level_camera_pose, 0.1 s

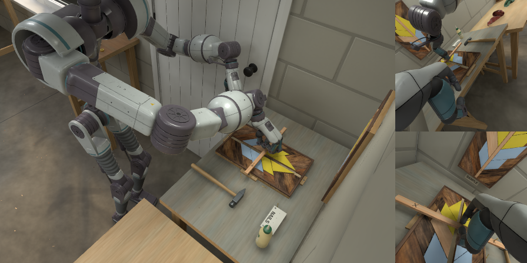R 330 980 823, -2 100 -3, 71 -1 -71, 1, tips 24 44 134, 27 73 136, 9 56 78. L 190 950 1104, 0 100 0, -35 0 94, 8, tips 24 -38 133, 26 -78 135, 9 -55 93. Base. Camera 1897, 2 73 69, 100 -3 0
R583745456498600497571499429001t500500500i500500500m500500500 L548737526500600500465500594008t500500500i500500500m500500500 B500500500

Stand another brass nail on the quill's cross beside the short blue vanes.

R583745456501600496581497441000t502513493i503486493
